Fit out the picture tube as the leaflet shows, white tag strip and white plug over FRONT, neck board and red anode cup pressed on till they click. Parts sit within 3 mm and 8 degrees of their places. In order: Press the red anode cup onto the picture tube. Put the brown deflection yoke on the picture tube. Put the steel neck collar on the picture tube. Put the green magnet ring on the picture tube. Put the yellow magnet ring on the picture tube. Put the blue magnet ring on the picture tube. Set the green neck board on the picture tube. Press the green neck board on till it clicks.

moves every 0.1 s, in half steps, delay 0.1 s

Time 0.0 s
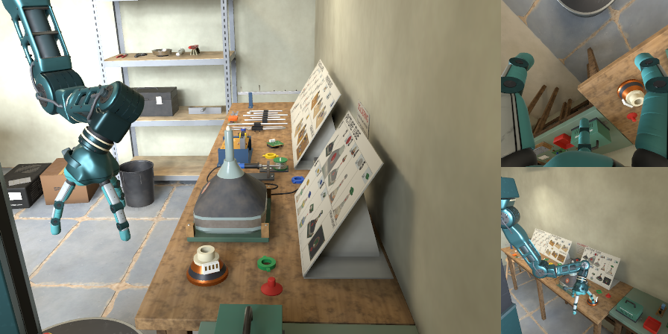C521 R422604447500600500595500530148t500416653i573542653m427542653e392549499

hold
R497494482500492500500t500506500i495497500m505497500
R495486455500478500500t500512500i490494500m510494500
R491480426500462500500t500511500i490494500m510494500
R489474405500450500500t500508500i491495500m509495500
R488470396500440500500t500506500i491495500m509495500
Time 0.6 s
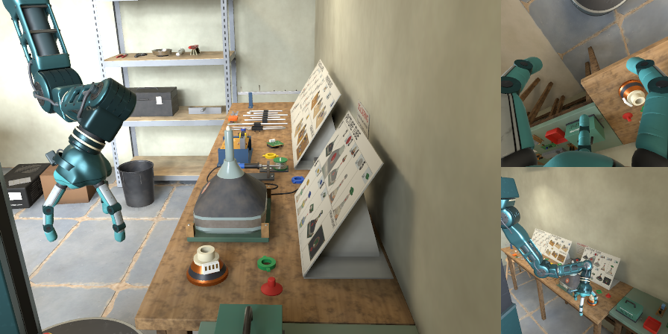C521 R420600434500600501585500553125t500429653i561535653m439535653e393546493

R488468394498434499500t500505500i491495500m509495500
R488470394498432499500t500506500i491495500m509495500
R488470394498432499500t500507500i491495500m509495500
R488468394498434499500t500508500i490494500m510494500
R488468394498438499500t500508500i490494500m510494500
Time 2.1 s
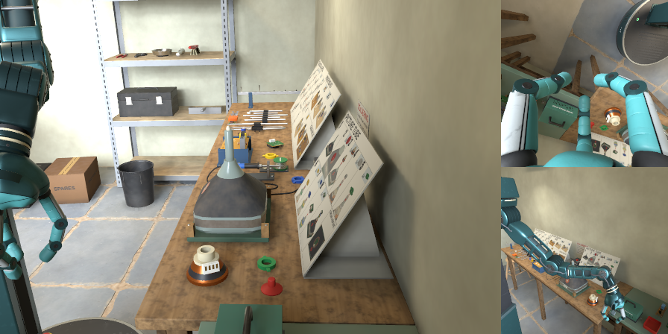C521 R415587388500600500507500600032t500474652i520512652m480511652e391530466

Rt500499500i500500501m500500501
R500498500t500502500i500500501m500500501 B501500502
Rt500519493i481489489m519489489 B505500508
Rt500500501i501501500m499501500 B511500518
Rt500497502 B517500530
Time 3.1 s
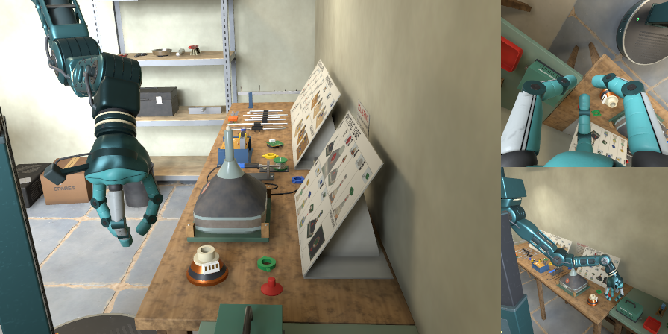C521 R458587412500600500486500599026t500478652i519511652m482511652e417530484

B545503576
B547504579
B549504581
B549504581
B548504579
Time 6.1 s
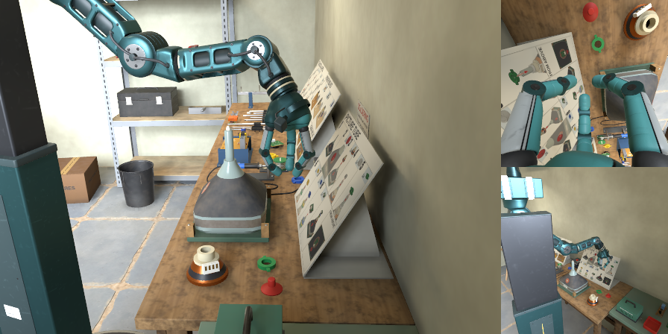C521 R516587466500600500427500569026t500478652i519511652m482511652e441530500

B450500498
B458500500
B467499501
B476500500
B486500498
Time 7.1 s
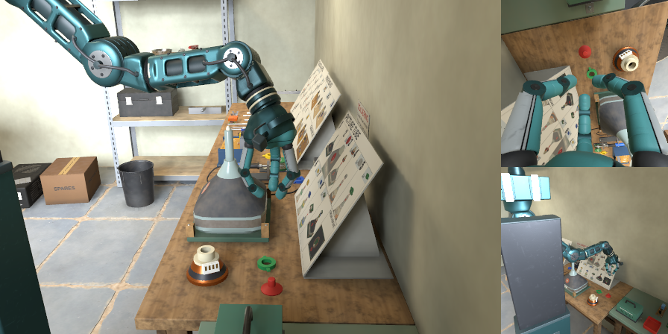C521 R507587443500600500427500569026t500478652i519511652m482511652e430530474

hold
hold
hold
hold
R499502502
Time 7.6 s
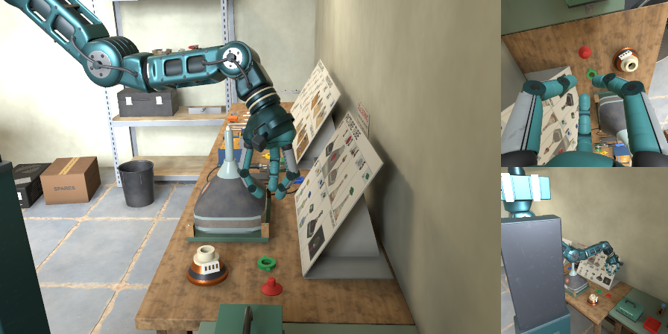C521 R507587442500600500428500569026t500478652i519511652m482511652e430530474

R500510500e500510500
R498522499e500524500
R500536500e500536500
R500546500e500542500
R500554500e500542500
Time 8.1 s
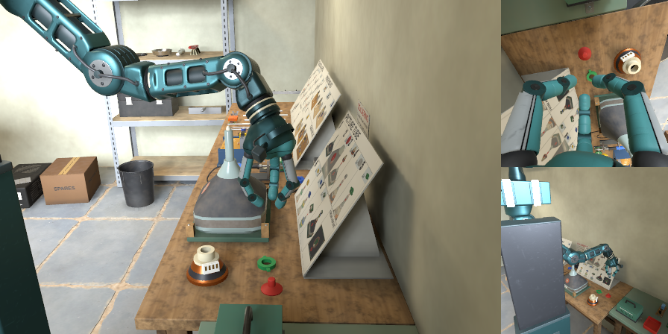C521 R506593442500600500428500569026t500478652i519511652m482511652e430534474

R500548500e500540500
R500538500e500540500
R500536500e500542500
R500540500e500542500
R500542500e500542500
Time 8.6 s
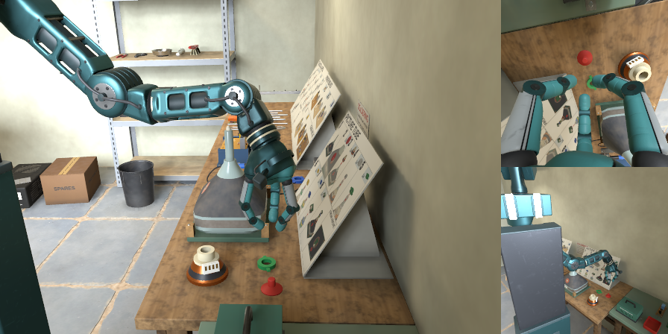C521 R506606442500600500428500569026t500478652i519511652m482511652e430547474

R500544500e500542500
R500542500e500542500
R500540500e500542500
R500540500e500542500
R500540500e500542500
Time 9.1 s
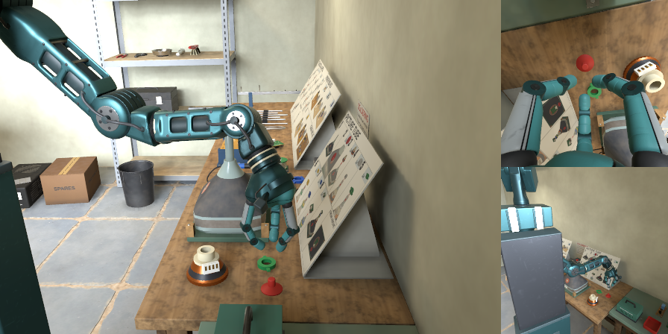C521 R507616442500600500428500569026t500478652i519511652m482511652e430556474

R500536500e500542500
R500526500e500542500
R500514500
hold
hold
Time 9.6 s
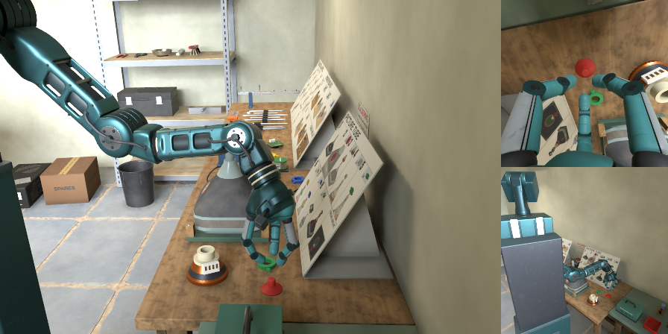C521 R507623442500600500428500569026t500478652i519511652m482511652e430566473

hold
hold
R499520502
R499540504
R497550503
R499548502
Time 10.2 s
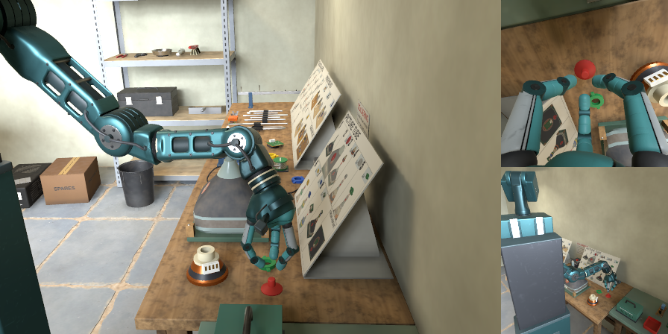C521 R506628443500600500428500569026t500478652i519511652m482511652e431566474

R500544500
R500538500
R500528500
R500516500
R500506500
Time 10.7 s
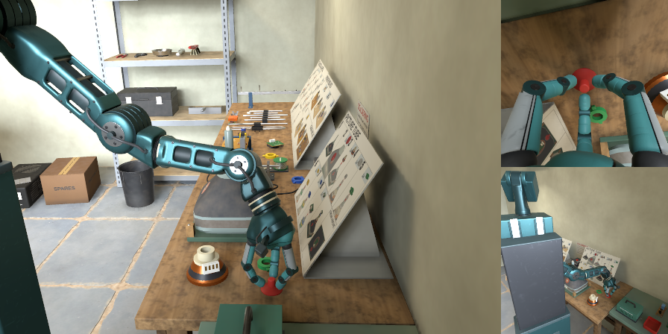C521 R506638443500600500428500569026t500478652i519511652m482511652e432564473

hold
hold
Rt500505500i497498500m504498500
hold
Rt500505500i496498500m504498500
Rt500505500i496498500m504498500
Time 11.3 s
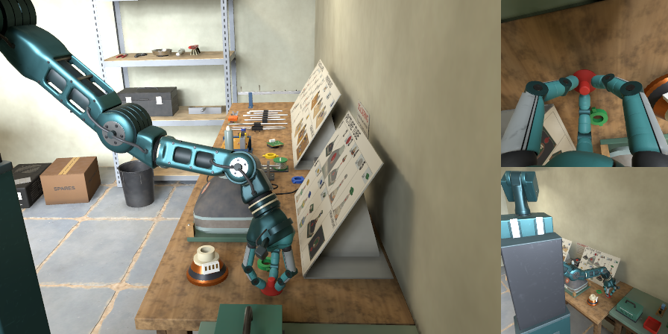C521 R506639443500600500428500569019t500482652i516509652m484509652e432564473

Rt500505500i496498500m504498500
Rt500505500i496498500m504498500
Rt500501500i499500500m501500500
Rt500504498i496498498m505497497
Rt500507496i492495495m509495495
Rt500509495i489494494m511493493
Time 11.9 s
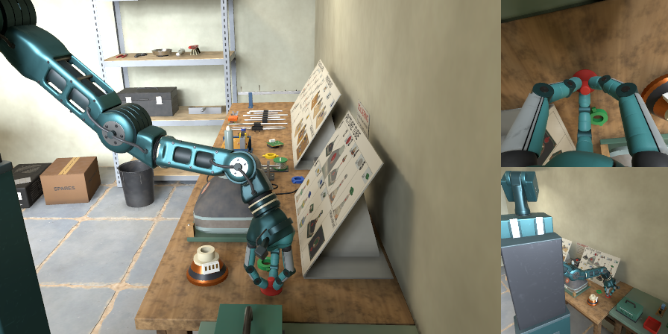C521 R506639443500600500428500569012t500486653i513508653m487507653e432564473

Rm511494494
hold
hold
R500496500
R500484500e500484500
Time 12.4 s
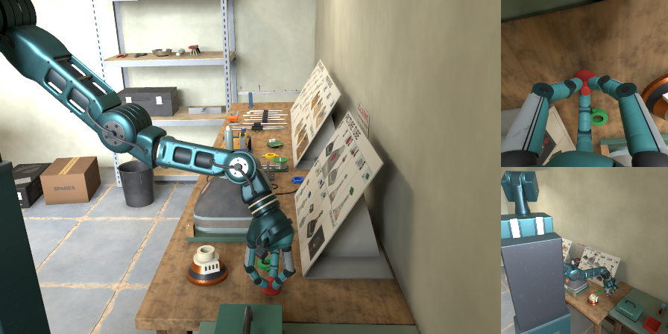C521 R506639443500600500428500569010t500488652i512507652m488507652e432564473

R500468500e500466500
R500452500e500458500
R498444499e496462501
R500448500e498460501
R500458500e500458500
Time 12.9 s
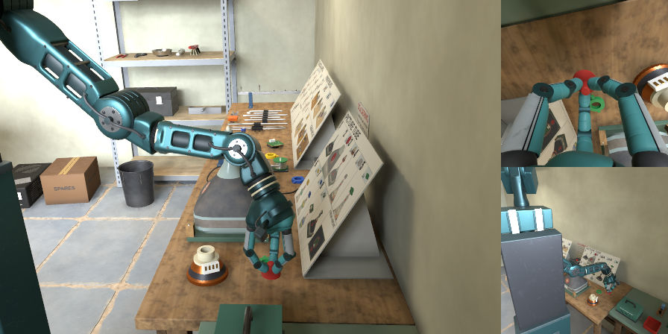C521 R506628443500600500428500569010t500488652i512507652m488507652e432556473

R500462500e500458500
R500460500e500460500
R500460500e500460500
R498468501e502456499
R498484499e504464499
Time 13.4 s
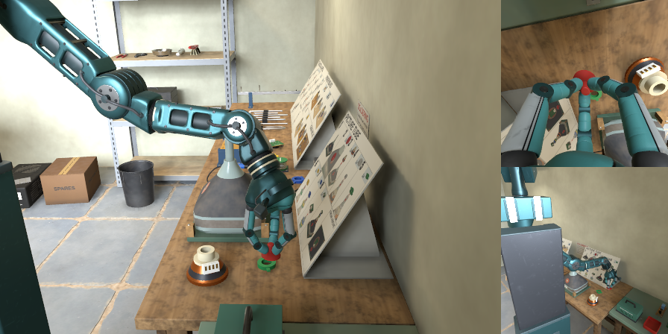C521 R506617443500600500428500569009t500488652i512507652m488507652e432543473

R500496500
hold
hold
hold
R486498527507524492500
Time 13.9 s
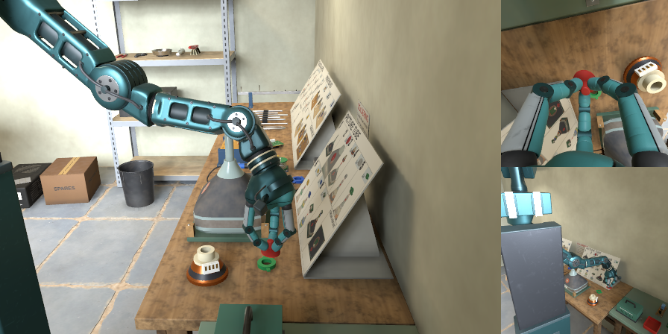C521 R506616443500600500428500569009t500488652i512507652m488507652e432541473

R469496555513548483500
R453494580518566476500
R445490592521574473500
R438490596523576472500
R434488593524574470500
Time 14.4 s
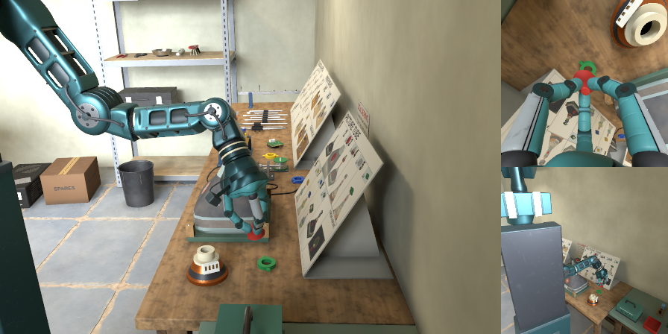C521 R495614463525596509476497597009t500488652i512507652m488507652e412559485

R433486590526574468500
R431482590527574466500
R430480587530574469500
R428480587534572471500
R428480587539570474500
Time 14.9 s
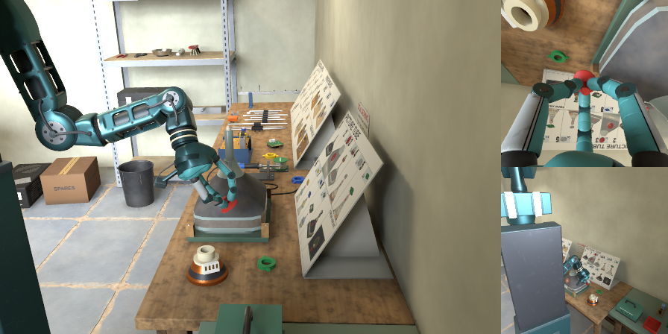C521 R480609483554584505531474591009t500488652i512507652m488507652e391568492

R428482585545568476500
R430486585550566480500
R434492589556562481500
R436502594557556484500
R439510597555552485500
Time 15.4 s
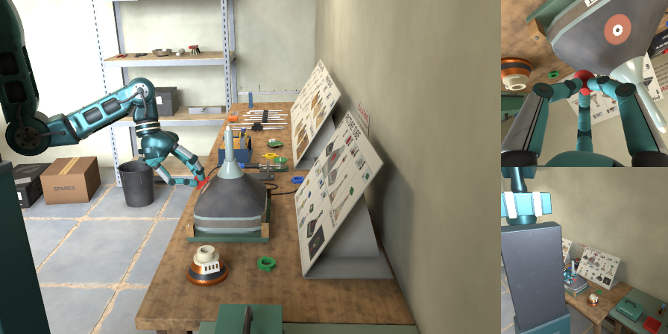C521 R460605508573569499565432534009t500488652i512507652m488507652e370570491

R444514596546546487500
R451516586535540488500
R471514554521524492500
R489506524
hold
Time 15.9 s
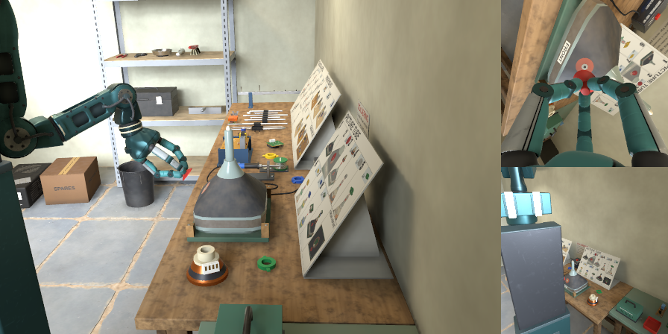C521 R450608525578562494562422496009t500488652i512507652m488507652e365570487

hold
R518516497
R535530496502500501500
R540536498
R538532499
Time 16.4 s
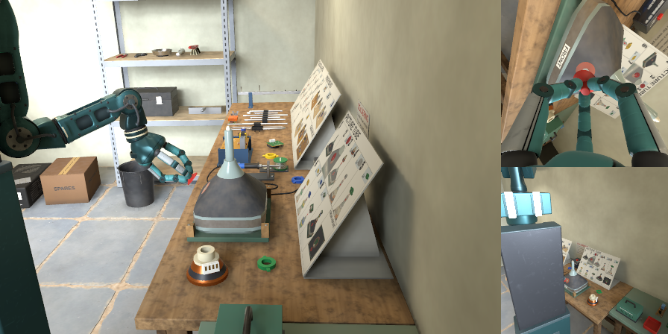C521 R456613524578563495563422496009t500488652i512507652m488507652e368570489

R530524497
R521516498
R513512498
R511510499
R511508499
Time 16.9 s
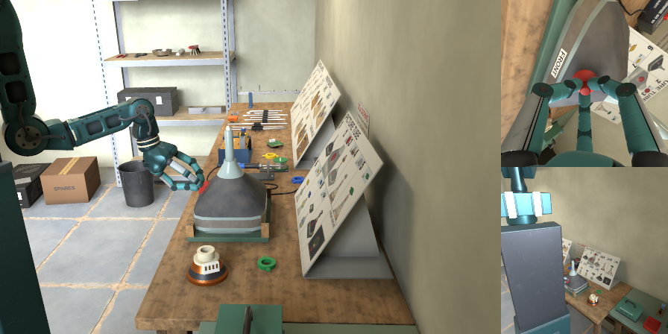C521 R461617524578563495562422496010t500488652i512507652m488507652e371570491

R511510499
R515514498
R521518500
R523520499
R525522499
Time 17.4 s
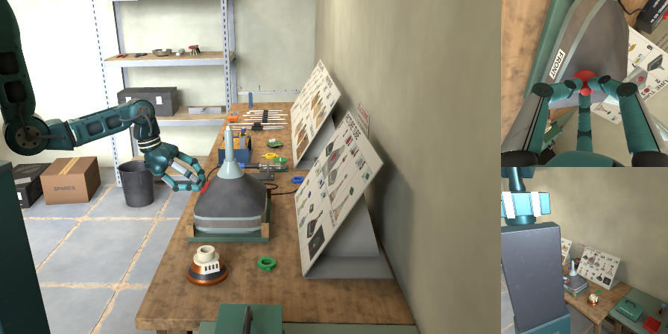C521 R462618524578562495562421495010t500488652i513507651m488507651e372570492

hold
R523520499
R517516499
R508510500
R504504501
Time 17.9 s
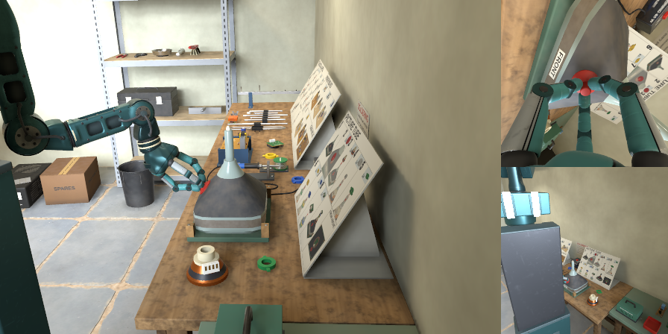C521 R462618524578562495562421495010t500488652i513507651m488507651e372570492

R500502500
R498500499
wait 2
Rt500507497i491495495m509495495
R498500499t500505498i493496497m507496497
R496498501t500504498i495497497m505497497
R494498500t500503499i496497498m504497498
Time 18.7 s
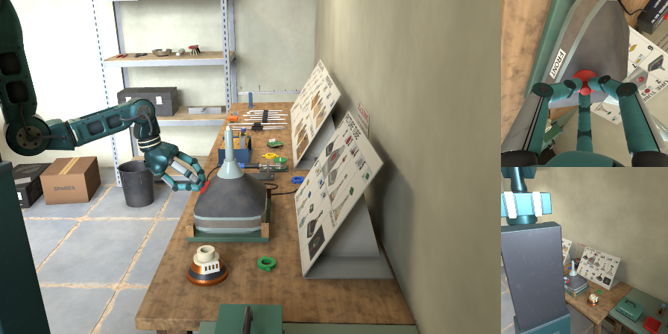C521 R461617524578563495563422496011t500487652i513508652m488507652e371570492

R494496500t500502499i496498498m504498498
R492496500i497498498m503498498
Rt500502499m503498499
Ri497498499m502498499
R498498501t500501500
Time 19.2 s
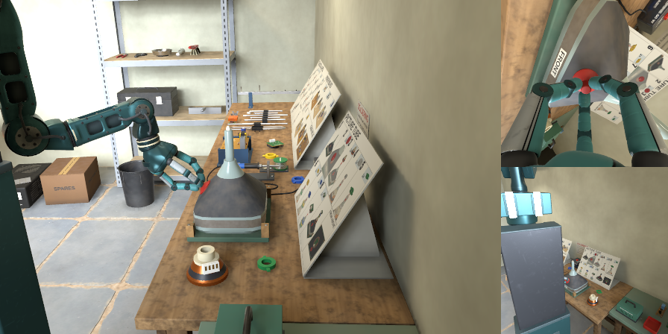C521 R461617524578563495563422496012t500487652i514508652m487507652e371570491

R498498501
Ri498498499m502499499
R498498501t500500499i499500500m501500500
R496498501i501500500m499500500
R496496501t500499500i501501500m499501500
R494494500t500498500i502501499m498501499
R481484501t500497500i503501499
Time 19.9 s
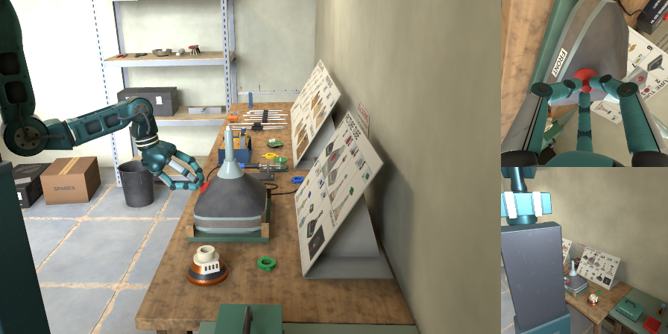C521 R460616524578563495563422496015t500487652i515509653m486508653e370570491

R466474502t500493500i505503500m495503500
R451460504t500488500i509505500m491505500
R446454500500504500500t500485500i512507500m488507500
R461464478507516504500i508505500
R483478451515530511500
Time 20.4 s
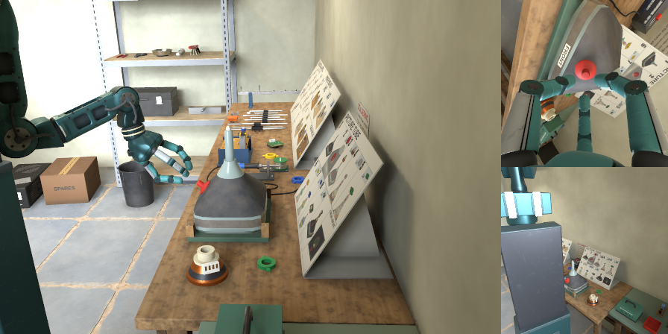C521 R450608524578563494563422495036t500474652i524514652m478513652e365570487

R509492428524544516500
R525502411530556519500
R535510404531566522500
R542514402532570524500
R547514401534572525500
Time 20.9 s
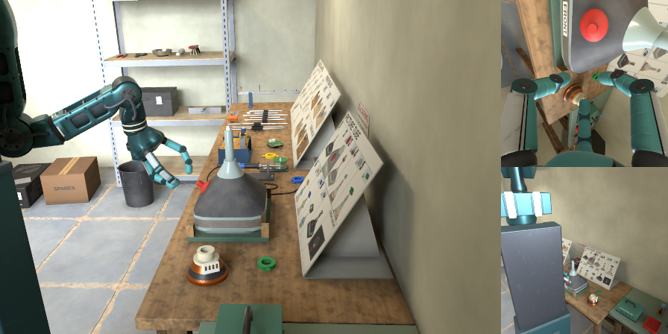C521 R453607502558578478560441446048t500468652i528516652m472516652e370570491

R548516397536572526500
R548516395537570528500
R546516395539568531500
R546514395537562530500
R544510396533554529500
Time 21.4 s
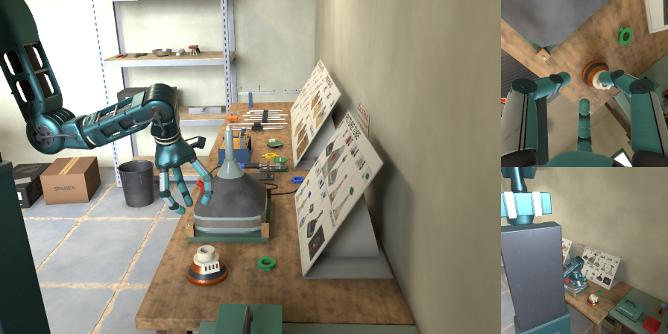C521 R464612475521596483521479405048t500468652i528516652m472516652e397566483

R538506409528544525500
R528504427523534521500
R515504458513518512500
R504502487
R499500502500500500500
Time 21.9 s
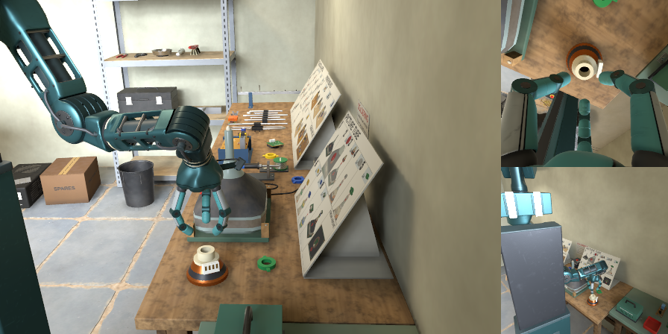C521 R472614457500600500493500400048t500468652i528516652m472516652e412557470

hold
hold
R499520502
R499540502
R499550504
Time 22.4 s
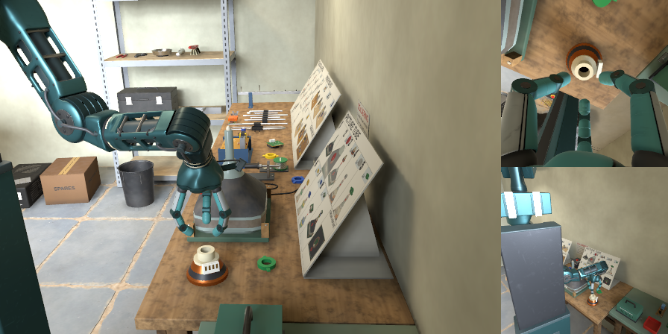C521 R471616458500600500493500400048t500468652i528516652m472516652e412557470

R501548502
R499544502
R500538500
R500526500
R500516500
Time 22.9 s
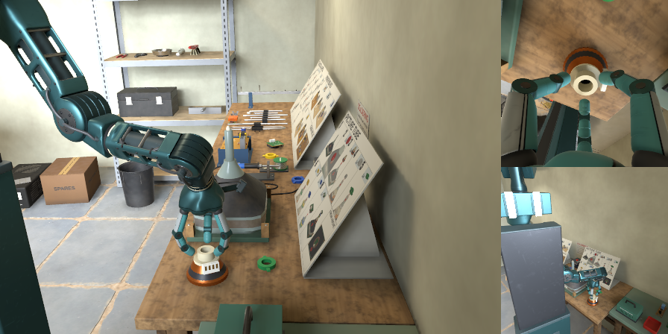C521 R471627458500600500493500400048t500468652i528516652m472516652e413556470

hold
hold
hold
Rt500504500i496498500m504498500
hold
hold
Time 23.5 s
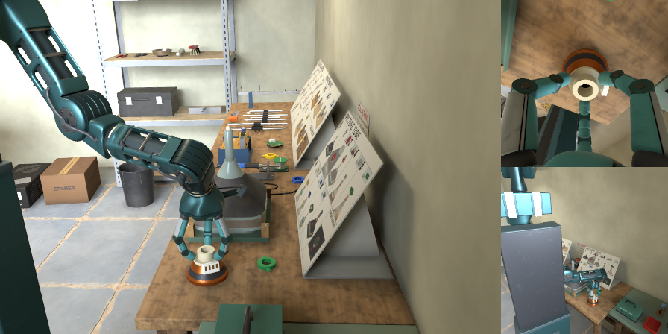C521 R471629458500600500493500400045t500469652i527516652m473516652e413556470

Rt500504500i496498500m504498500
hold
Rt500504500i496498500m504498500
R500500500t500504500i501500500m499500500
Rt500499500i498499499m501499499
